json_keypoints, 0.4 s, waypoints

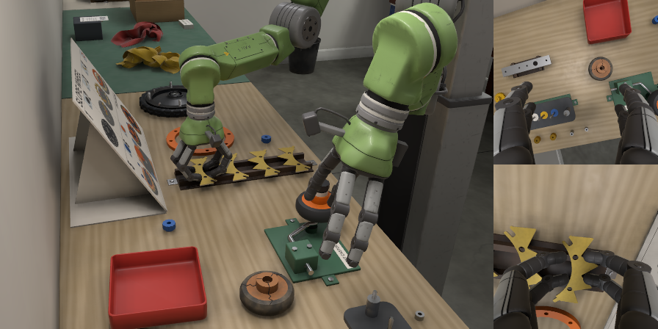R 474 32 837, 0 0 -100, 98 20 0, 21, tips 18 -19 131, 18 18 131, -18 18 131, -18 -18 131. L 399 528 1030, 32 -1 -95, -26 -96 -8, 126, tips 18 74 147, 18 -74 147, -18 -74 147, -18 74 147. Base. Camera 677 1061 1438, -25 -84 -48, -96 28 1
{"right": {"points": [474.0, 32.2, 956.7, 453.7, 28.0, 836.7, 494.1, 36.2, 836.7], "thumb": [18.4, -18.9, 130.6], "index": [18.4, 18.4, 130.6], "middle": [-18.4, 18.4, 130.7], "ring": [-18.4, -18.4, 130.6]}, "left": {"points": [360.2, 528.8, 1143.4, 380.1, 457.5, 1024.0, 417.6, 598.2, 1035.6], "thumb": [18.4, 74.0, 146.6], "index": [18.4, -74.1, 146.5], "middle": [-18.4, -74.1, 146.5], "ring": [-18.4, 74.1, 146.5]}, "base": [0.0, 0.0, 0.000]}

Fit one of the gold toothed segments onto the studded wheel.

{"right": {"points": [474.0, 32.2, 956.6, 463.3, 30.0, 836.7, 484.5, 34.3, 836.6], "thumb": [18.4, -17.9, 129.9], "index": [18.4, 13.3, 129.9], "middle": [-18.4, 13.1, 130.1], "ring": [-18.4, -13.0, 130.1]}, "left": {"points": [360.1, 528.7, 1143.5, 380.1, 457.4, 1024.0, 417.6, 598.2, 1035.7]}, "base": [0.1, 0.0, 0.000]}
